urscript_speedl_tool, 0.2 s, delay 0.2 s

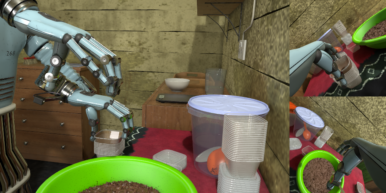R -120 86 494, 0 100 0, 98 0 -20, 108, tips 16 23 126, 25 155 127, 7 155 127, -11 156 122, -28 156 103. L -94 263 706, 20 98 -5, -95 21 24, 84, tips 16 -34 127, 25 -134 127, 6 -134 127, -11 -129 122, -27 -132 106. Camera 350, 0 21 98, 100 -2 0

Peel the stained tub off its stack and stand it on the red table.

speedl(in_tool([0.000, 0.000, 0.000, 0.00, 0.00, 0.00]), a=5) # right
rq_move(0) # right
set_thumb([0.000, 0.000, 0.000]) # right
set_index([0.000, 0.000, 0.000]) # right
set_middle([0.000, 0.000, 0.000]) # right
set_ring([0.000, 0.000, 0.000]) # right
set_little([0.000, 0.000, 0.000]) # right
speedl(in_tool([-0.001, 0.002, -0.003, 0.00, 0.00, 0.00]), a=5) # left
rq_move(62) # left
set_thumb([0.000, 0.000, 0.000]) # left
set_index([0.000, 0.000, 0.000]) # left
set_middle([0.000, 0.000, 0.000]) # left
set_ring([0.000, 0.000, 0.000]) # left
set_little([0.000, 0.000, 0.000]) # left
